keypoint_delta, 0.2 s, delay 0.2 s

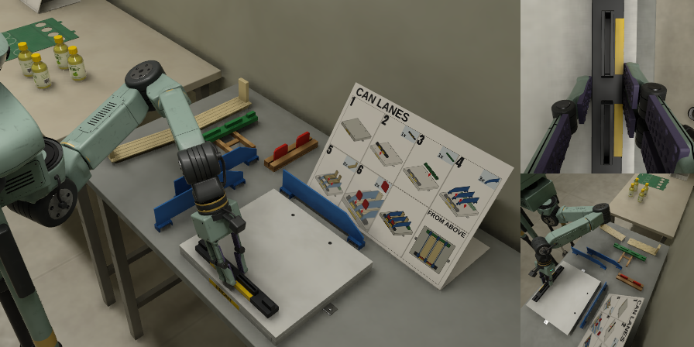R -49 904 764, 26 92 -29, -75 0 -67, 29. Base. Camera 966, 0 64 77, 100 -1 0

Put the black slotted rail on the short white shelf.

R500503500492500494507500507
